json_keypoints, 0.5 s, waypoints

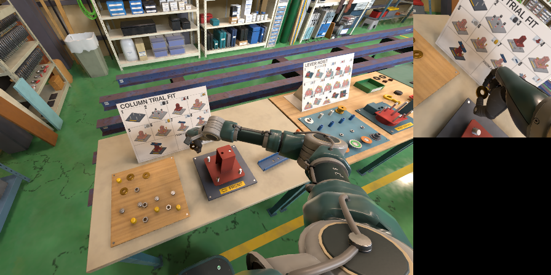R 575 -125 957, -3 12 -99, 96 28 0, 17, tips 17 24 107, 17 68 108, 6 44 67, -10 42 60, -21 40 54. Base. Head -20 49. Camera 127 -31 1556, 61 -22 -76, -34 -94 0
{"arm": {"points": [579.2, -138.8, 1075.9, 557.6, -130.1, 956.7, 593.3, -119.6, 956.8], "thumb": [17.3, 24.0, 106.6], "index": [17.1, 68.3, 107.6], "middle": [6.3, 44.0, 66.9], "ring": [-9.8, 41.7, 59.7], "little": [-21.1, 40.2, 53.9]}, "base": [0.0, 0.0, 0.000], "head": [-0.349, 0.859]}

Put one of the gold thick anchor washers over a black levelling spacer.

{"arm": {"points": [576.2, -260.8, 1109.1, 555.1, -251.3, 990.1, 587.4, -240.0, 990.2], "thumb": [17.1, 25.0, 105.7], "index": [18.1, 65.3, 106.5], "middle": [6.3, 43.7, 66.3], "ring": [-10.2, 42.1, 59.8], "little": [-20.7, 40.2, 53.9]}, "base": [-0.6, 0.4, -0.001]}
